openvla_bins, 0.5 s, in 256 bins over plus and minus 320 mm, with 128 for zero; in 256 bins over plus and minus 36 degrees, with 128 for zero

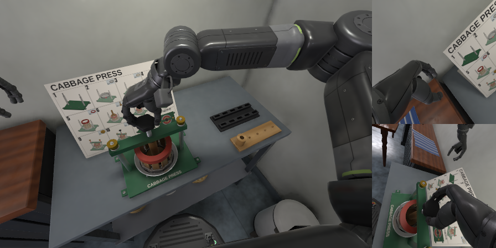R -116 -7 434, -1 63 78, -100 -8 5, 45, tips 14 15 124, 24 76 126, 6 76 125, -10 43 56, -22 41 51. L -519 -53 451, 0 63 78, 23 76 -61, 45, tips 16 -17 125, 24 -77 126, 7 -77 126, -10 -40 66, -22 -39 59. Base. Head -9 49. Camera 580, 1 -63 -78

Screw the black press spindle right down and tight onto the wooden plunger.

128 128 128 128 128 128 172 126 113 131 128 138 129 128 138 130 128 128 130 128 127 129 128 128 128 128 128 128 119 128 128 128 128 128 128 128 128 128 128 128 128 128 128 128 128 128 128 128 128
